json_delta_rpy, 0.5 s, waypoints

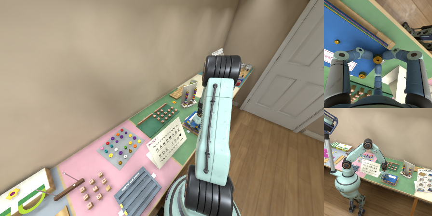R 194 -423 50, 1 -2 -100, -11 99 -2, 26, tips 0 -22 133, 18 10 132, -18 11 132. Base. Camera 28 149 741, 51 -54 -67, -73 -69 0

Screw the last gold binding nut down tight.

{"arm": {"position": {"x": 0.1, "y": 0.0, "z": 0.1}, "rotation": {"roll": 0.0, "pitch": 0.0, "yaw": -15.9}, "grip": 0.10, "thumb": {"thumb_x": 0.0, "thumb_y": 4.6, "thumb_z": 0.1}, "index": {"index_x": -5.4, "index_y": -3.3, "index_z": 0.1}, "middle": {"middle_x": 5.1, "middle_y": -2.7, "middle_z": -0.7}}, "base": {"forward": 0.0, "left": -0.2, "turn_left": 0.0}}
